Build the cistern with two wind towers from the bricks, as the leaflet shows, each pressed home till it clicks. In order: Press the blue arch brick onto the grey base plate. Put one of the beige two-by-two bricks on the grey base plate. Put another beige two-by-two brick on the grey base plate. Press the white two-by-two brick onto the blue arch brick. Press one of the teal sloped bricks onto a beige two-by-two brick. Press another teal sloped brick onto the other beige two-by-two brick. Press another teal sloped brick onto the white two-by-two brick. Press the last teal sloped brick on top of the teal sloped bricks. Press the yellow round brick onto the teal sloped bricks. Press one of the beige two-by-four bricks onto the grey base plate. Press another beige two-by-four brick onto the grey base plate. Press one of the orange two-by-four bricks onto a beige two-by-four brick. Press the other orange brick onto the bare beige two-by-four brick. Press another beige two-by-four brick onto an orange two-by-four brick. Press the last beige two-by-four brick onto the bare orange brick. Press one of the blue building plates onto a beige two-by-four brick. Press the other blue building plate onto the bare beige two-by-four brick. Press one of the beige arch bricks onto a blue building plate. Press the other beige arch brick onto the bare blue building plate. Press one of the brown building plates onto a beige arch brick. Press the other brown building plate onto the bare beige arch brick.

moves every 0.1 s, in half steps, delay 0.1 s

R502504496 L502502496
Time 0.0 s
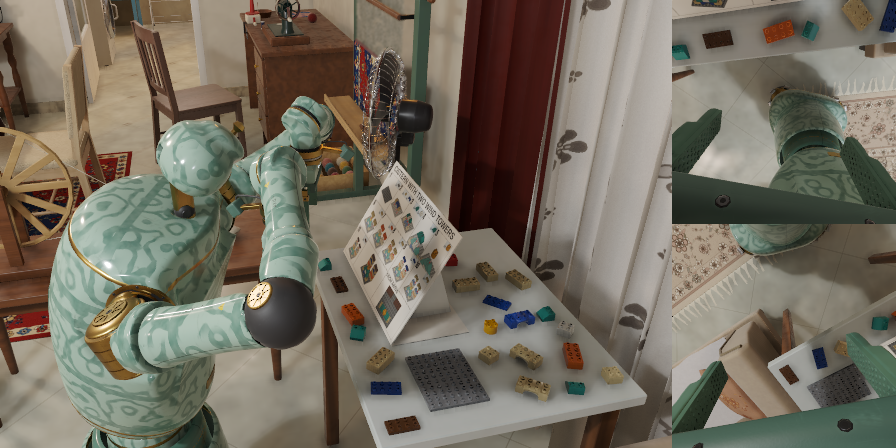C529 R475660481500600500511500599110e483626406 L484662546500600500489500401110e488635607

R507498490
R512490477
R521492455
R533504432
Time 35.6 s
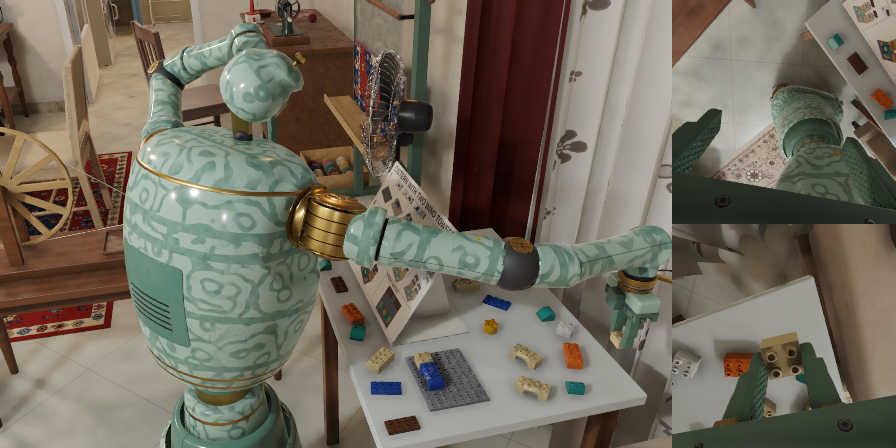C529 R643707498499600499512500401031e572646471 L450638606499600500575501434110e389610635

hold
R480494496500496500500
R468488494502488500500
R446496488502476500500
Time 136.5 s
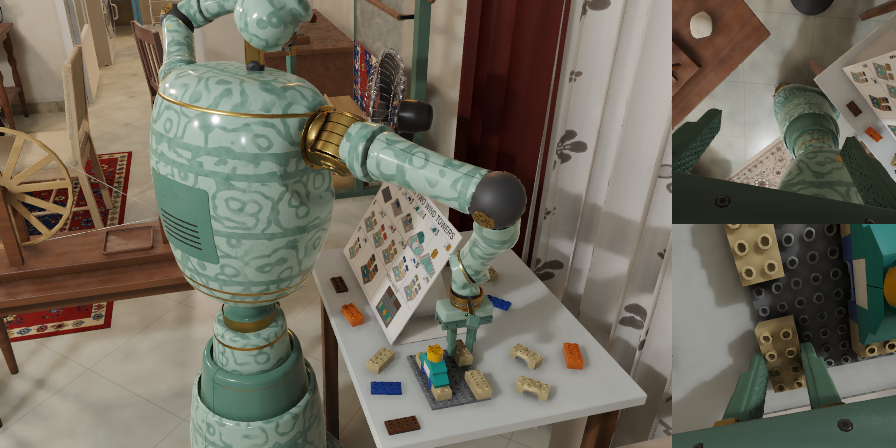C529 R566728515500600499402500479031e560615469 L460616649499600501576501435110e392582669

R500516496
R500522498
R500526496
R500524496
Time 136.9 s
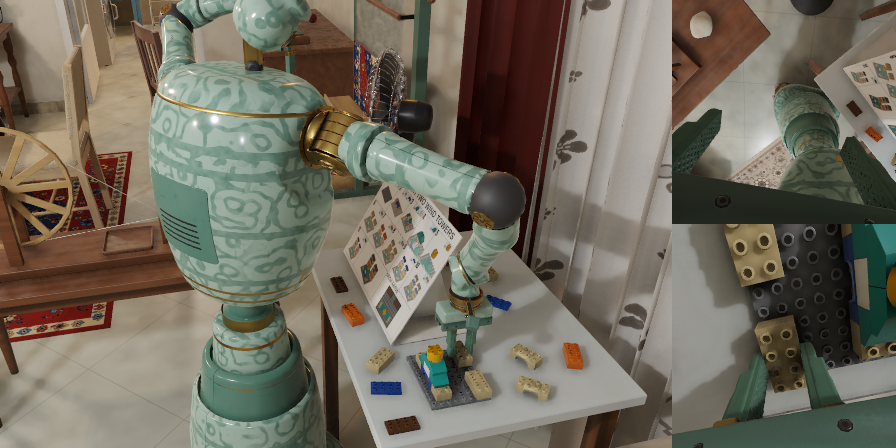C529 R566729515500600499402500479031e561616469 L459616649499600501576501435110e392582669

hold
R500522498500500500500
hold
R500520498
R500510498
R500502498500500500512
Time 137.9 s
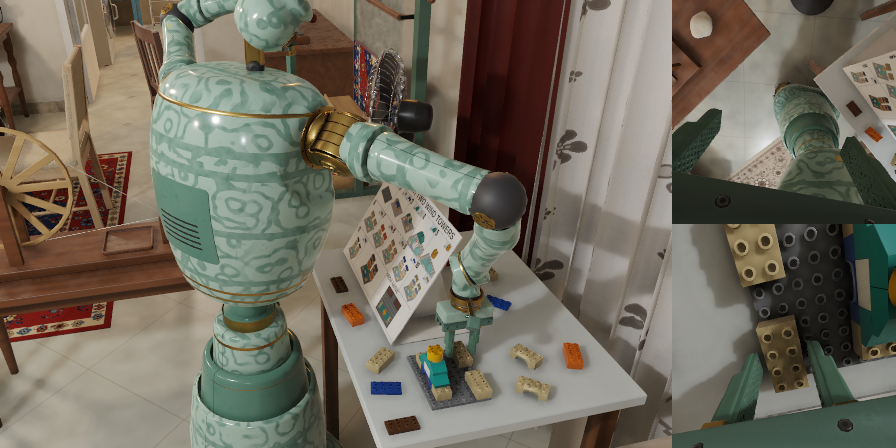C529 R567729515500600499402500479043e561616469 L459616649499600501576501435110e392582669

R500486498
R504470496500502500500
R522460492500508500500
R540458490500512500500
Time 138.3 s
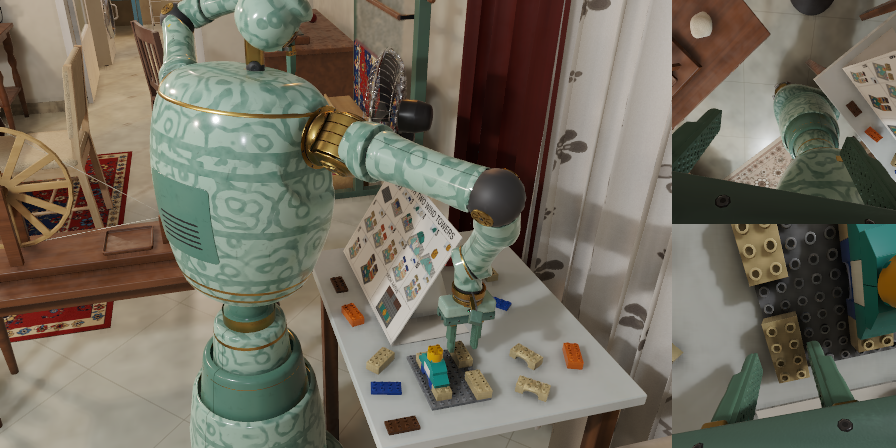C529 R568724514500600499402499480043e559613467 L460616649499600501576501435110e392582669

R542474488500512500500
R536492490500510498500
R534500492500508498500
R542502492500510500503
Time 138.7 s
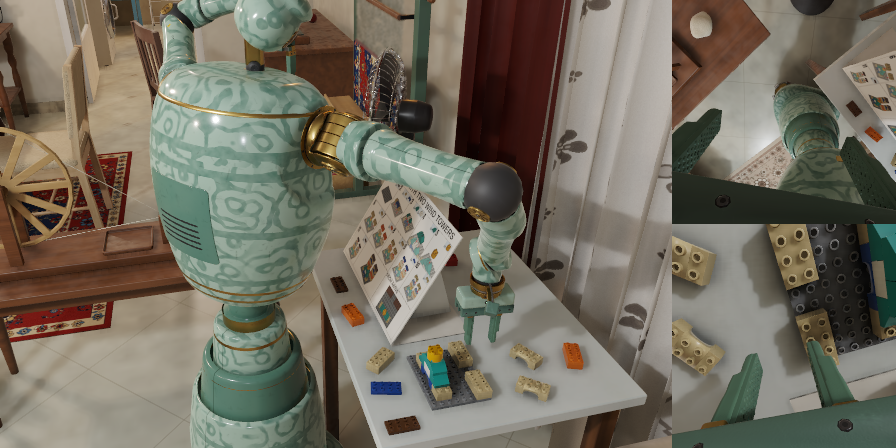C529 R577719513500600499401500489043e557610465 L460616649499600501576501435110e392582669

R564504492500512500500
R586502494500514500500
R598502496500516498500
R604502500500514498500
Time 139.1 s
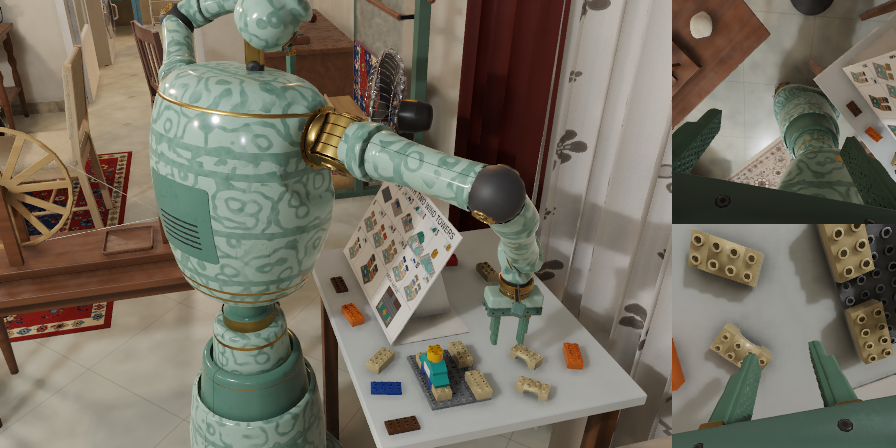C529 R593719512499600500400499498046e559612467 L460616649499600501576501435110e392582669

R606500504498514498500
R602500504498512498500
R598502504500512498500
R588504504500510498500
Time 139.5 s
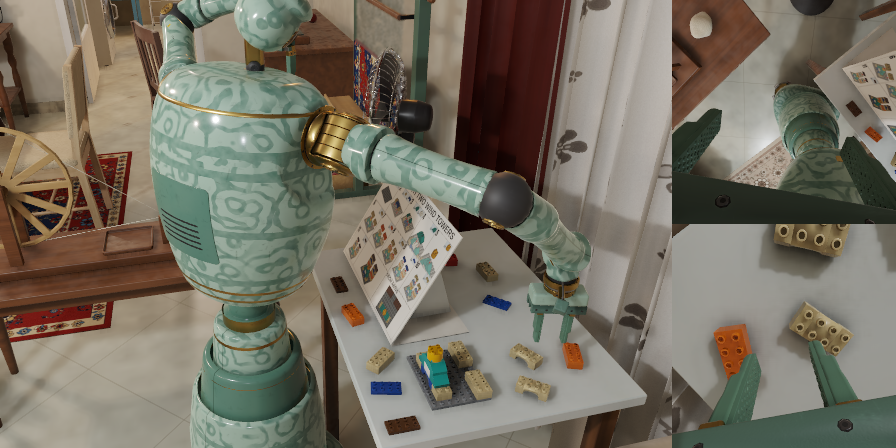C529 R616719513499600500400499508046e565619476 L460616649499600501576501435110e392582669

R562512502498506498500
R534518500498504498500
R512514496
hold
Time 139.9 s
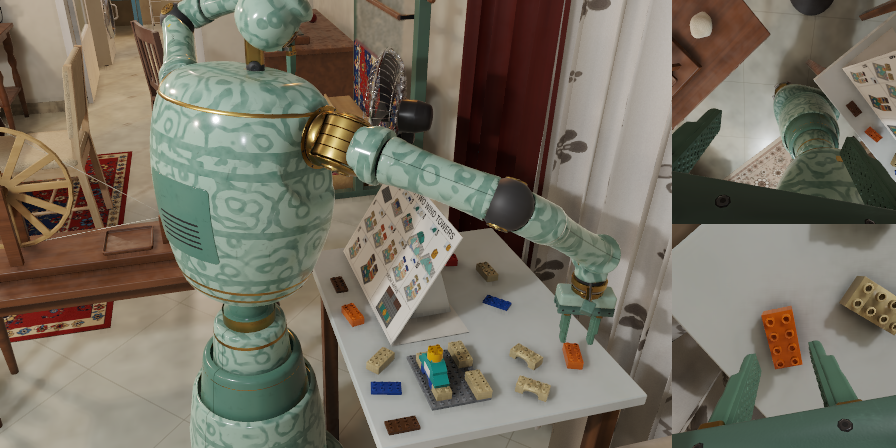C529 R628721514499600500401499513046e570626486 L460616649499600501576501435110e392582669

hold
hold
R494512498500502500500
R492524498500504500500
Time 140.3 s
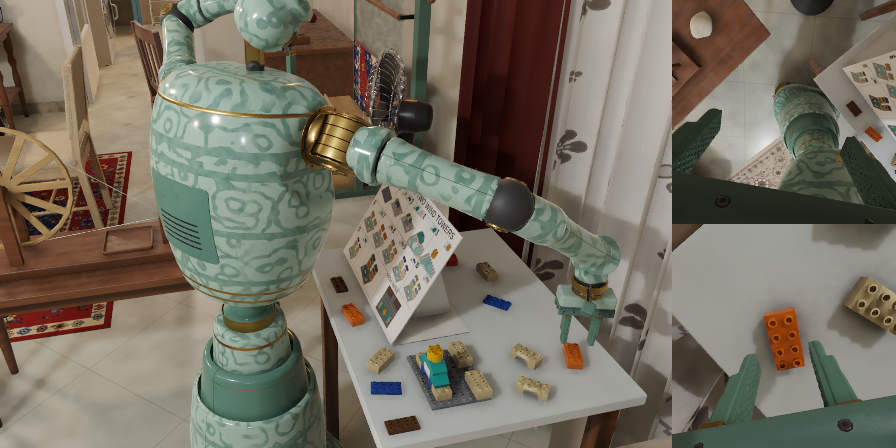C529 R629722514500600500401500513046e570626487 L460616649499600501576501435110e392582669

R492534498e512534552
R492538498500502500500
R494532500
R492526498
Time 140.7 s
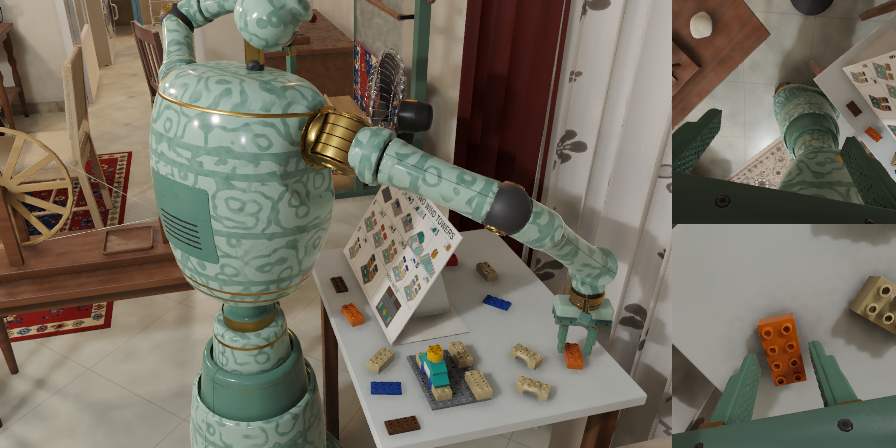C529 R628729514499600500401499516046e571630491 L460616649499600501576501435110e392582669

R494514496
R494504498
hold
R494498498500500498460
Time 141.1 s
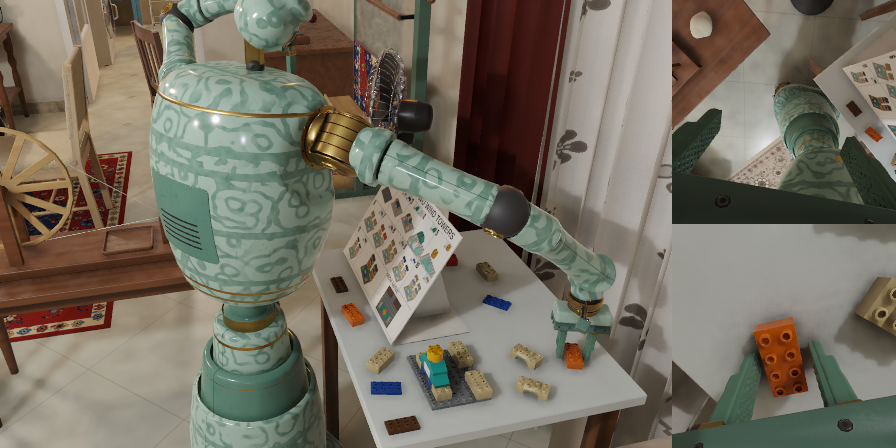C529 R628732514499600500401499516046e571633493 L460616649499600501576501435110e392582669

R494500498500500498460
R494500498498500500460
R494500498500500500490
R494498498500500500490
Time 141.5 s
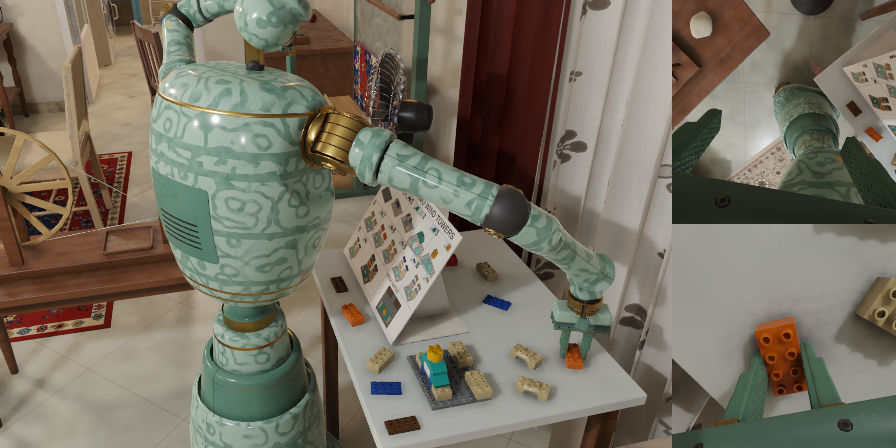C529 R628732514500600499401500516031e571632492 L459616649499600501576501435110e392582669

R492486498500500500490
R488470500500498500500
R470458500500494500500
R444454500500490500500
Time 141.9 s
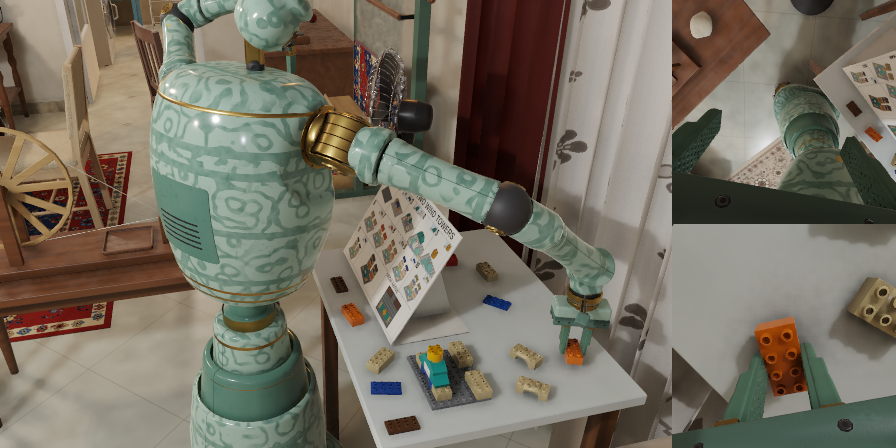C529 R627727515500600500401500514031e570630490 L460616649499600501576501435110e392582669

R420466498500488500500
R406482498500486502500
R400492498502484502500
R398496498502482502500
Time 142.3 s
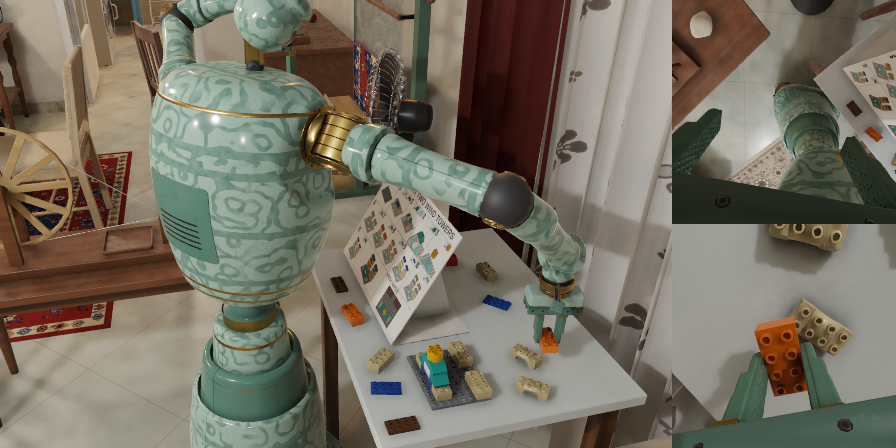C529 R610721515501600499400501505031e566619477 L459616649499600501576501435110e392582669

R396498498500482502500
R398498498500482502500
R398498498500482502500
R400500498500482500500
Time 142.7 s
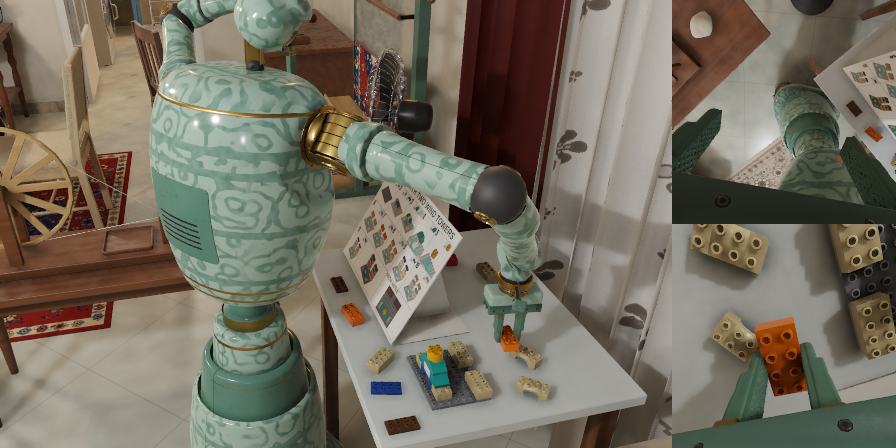C529 R588719515500600500400500491031e560613468 L460616649499600501576501435110e392582669

R404502498500484500500
R416504500502486502500
R440512498500490502500
R464518496
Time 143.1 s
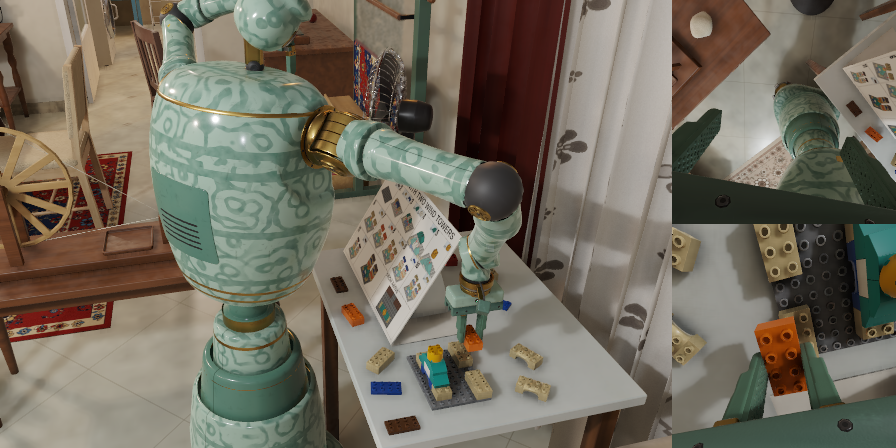C529 R569720515500600500402500480031e557609465 L459616649499600501576501435110e392582669

R484514498500498500500
hold
hold
R498510496
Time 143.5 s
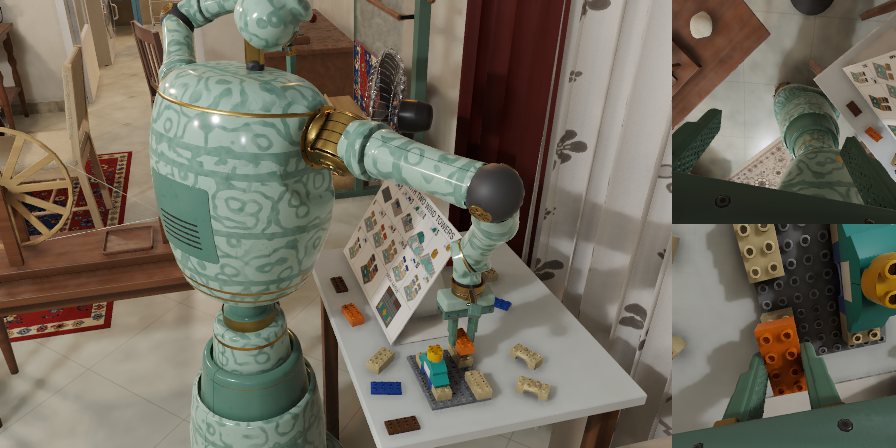C529 R566722515500600500402500478031e558610466 L460616649499600501576501435110e392582669

R498518496
R498518496
R498514496
hold
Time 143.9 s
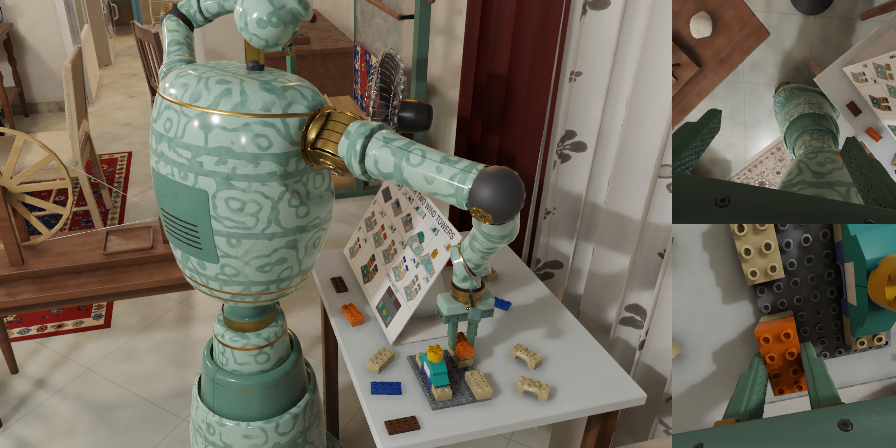C529 R566724514500600499402500478031e559612467 L460616649499600501576501435110e392582669

R500504496
R500504498
R498504500
R496504500
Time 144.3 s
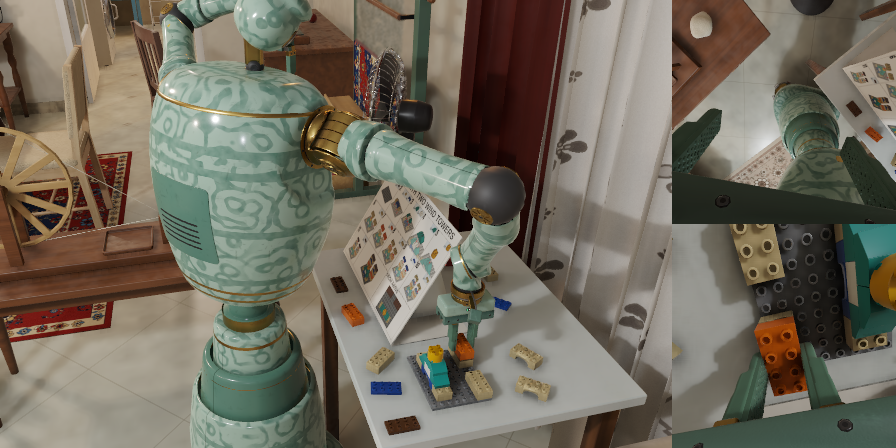C529 R567725514500600499402500479031e559612467 L459616649499600501576501435110e392582669

R494504500
R494504496
R496504494
R498510494
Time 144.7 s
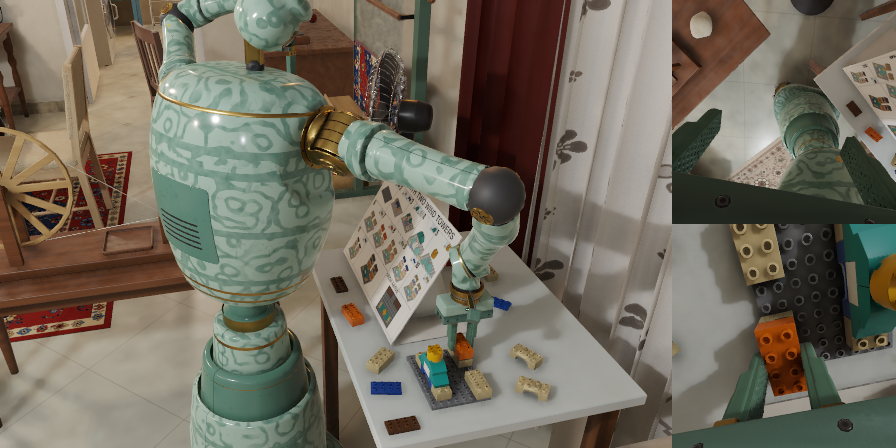C529 R566725515500600500402500478031e559612467 L460616649499600501576501435110e392582669

R498516496
R498522498
R498528498
hold
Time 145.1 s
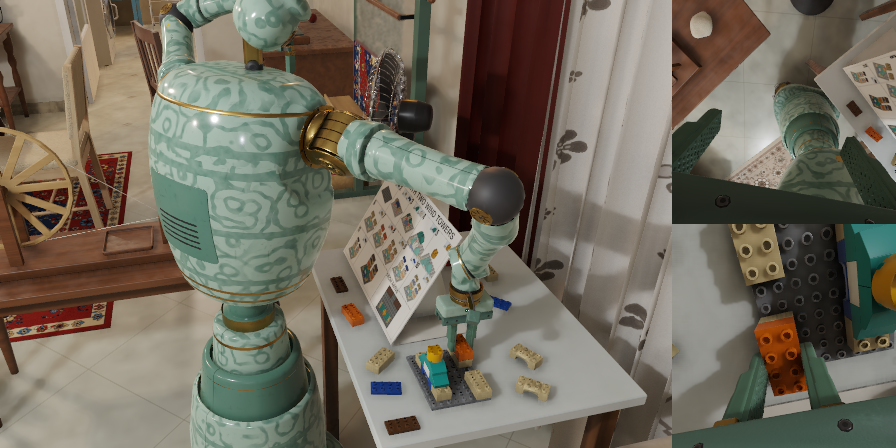C529 R566726515500600499402500478031e559613468 L459616649499600501576501435110e392582669

hold
R498522496
hold
R498520496
R498512496
R498502496500498500512
hold
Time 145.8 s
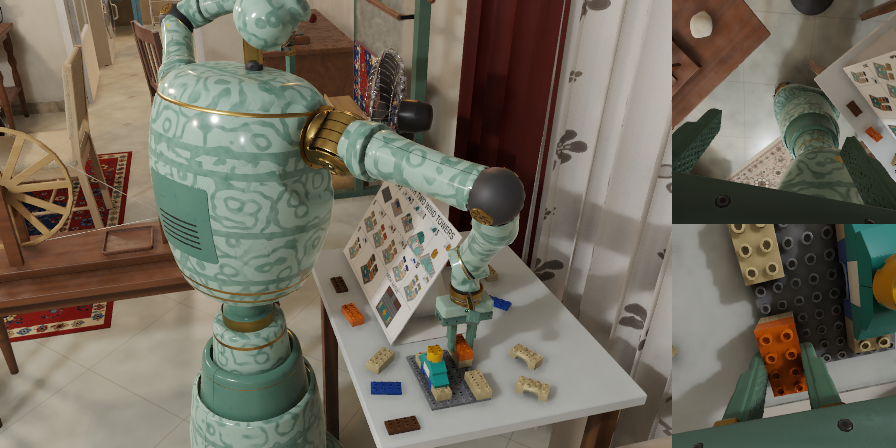C529 R566726515500600499402500478031e559613468 L459616649499600501576501435110e392582669

R498500498
hold
R498500498
R498492498
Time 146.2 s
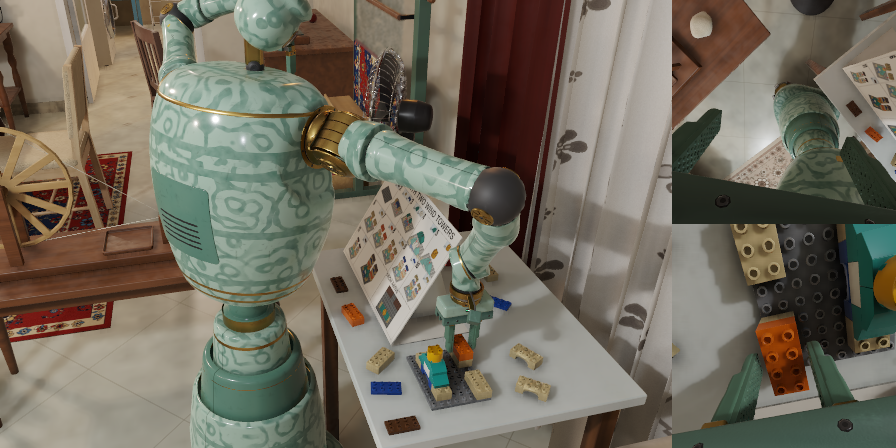C529 R566725515500600499403500478043e559613467 L459616649499600501576501435110e392582669

R498476498500500500503
R498454498
R498438498e484484482
R498432498500502500500
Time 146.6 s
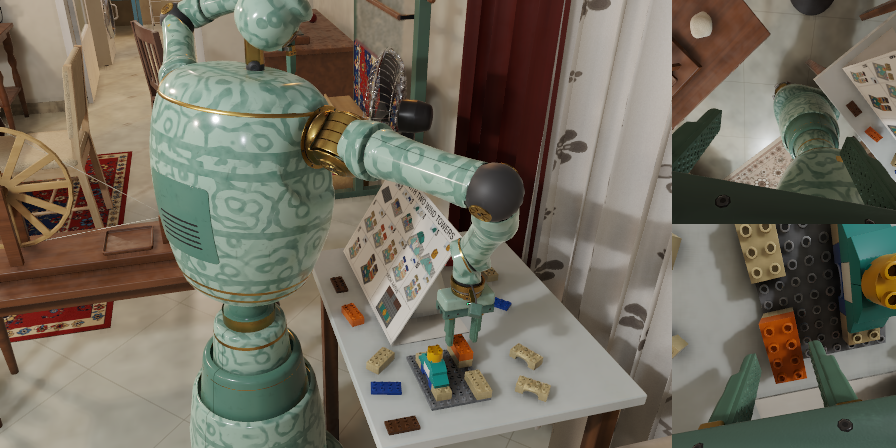C529 R566719515500600499403500477046e557609465 L460616649499600501576501435110e392582669

R498434498
R498448496
R500468496
R500486496
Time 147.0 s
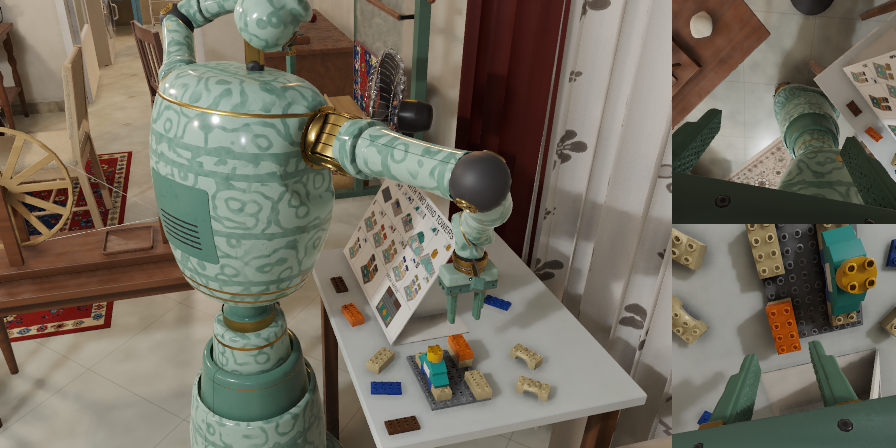C529 R566705515500600499402500478046e549602459 L459616649499600501576501435110e392582669

hold
hold
hold
B498502497
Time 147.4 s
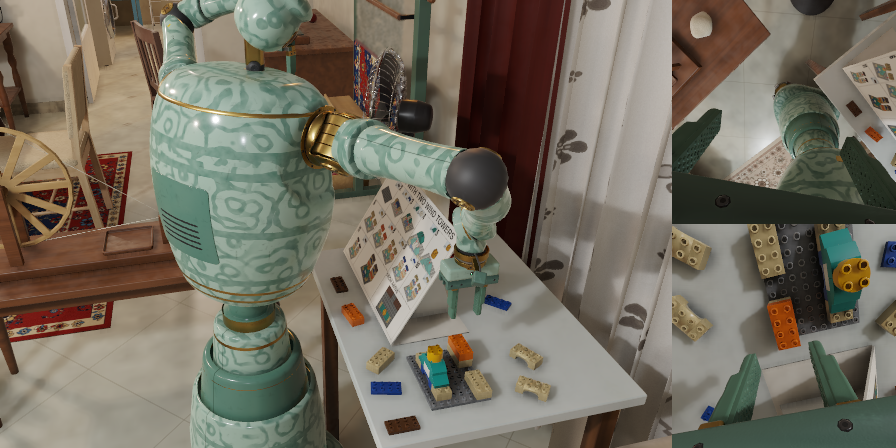C529 R566703515500600499402500478046e548601458 L460616649499600501576501435110e392582669

B491509487
R496502496 B482517475
L490500494 B476524466
B473526462
